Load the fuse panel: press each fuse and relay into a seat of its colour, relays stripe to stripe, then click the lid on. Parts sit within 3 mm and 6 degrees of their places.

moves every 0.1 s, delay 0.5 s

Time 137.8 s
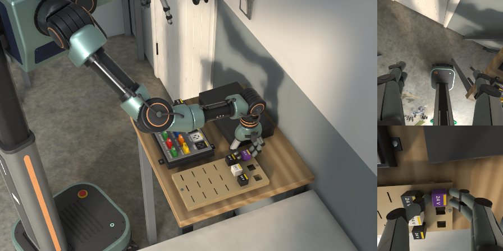C545 R552806520502600501593498537035t500474645i512526647m488526646e477734490 L471763669500600500568500427126t500575645i512426647m488426647e406725628

R499499500i500494500
Rt500504500i500495500m500496500
Rt500504500i500496500m500496500
Rt500499500i500501500m500496500
Rt500507498i500494498m500495499
R499496500t500525489i500480492m500482493
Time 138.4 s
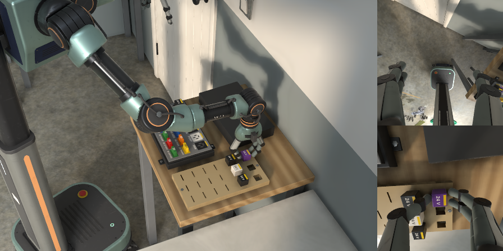C545 R552806520502600501593498538028t500477645i512522646m488523646e477734491 L471763669500600500568500427126t500575645i512426647m488426647e406725628

R499491500t500540476i500468484m500471485
R498480500t500542472i500465481m500466482
R495470502i500464481
R484468512
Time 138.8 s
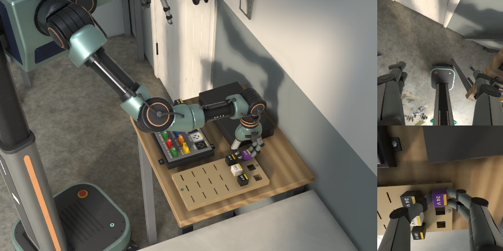C545 R552806520502600501593498538026t500477645i512520647m488520647e477734490 L471763669500600500568500427126t500575645i512426647m488426647e406725628

R472472523500500499500t500540474
R463483531m500466482
R458493535
R457498537
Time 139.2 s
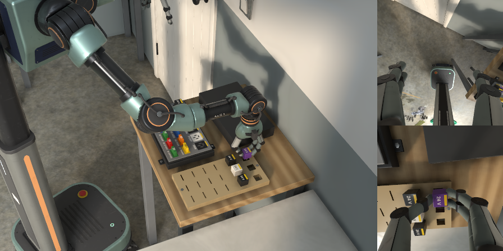C545 R552799521502600501593497538021t500481644i512519646m488519646e478731487 L471763669500600500568500427126t500575645i512426647m488426647e406725628

R456499538501500500500
R457499537
R457499537
R457498538
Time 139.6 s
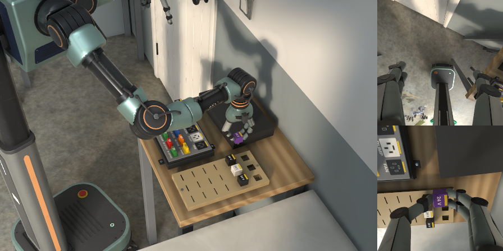C545 R540791531504600501593496538021t500481644i512519646m488519646e473732482 L471763669500600500568500427126t500575645i512426647m488426647e406725628

R458498537
R459499536500500499500
R461500534
R468505527
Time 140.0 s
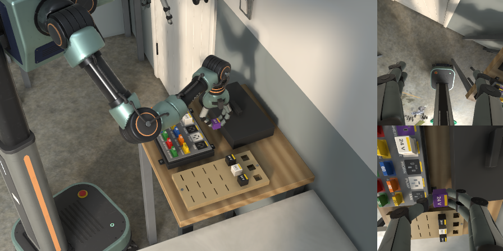C545 R521791547504600502593496538021t500481644i512519646m488519646e464743489 L471763669500600500568500427126t500575645i512426647m488426647e406725628

R477511519
R488514509
R495513502
R499508499
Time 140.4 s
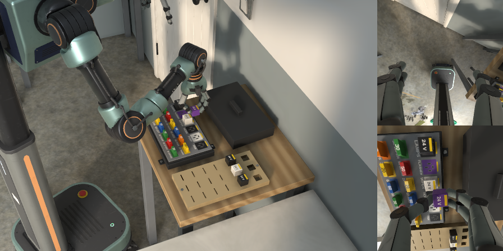C545 R504791563505600502593495537021t500481644i512519646m488519646e449756506 L471763669500600500568500427126t500575645i512426647m488426647e406725628

hold
hold
hold
R499500500
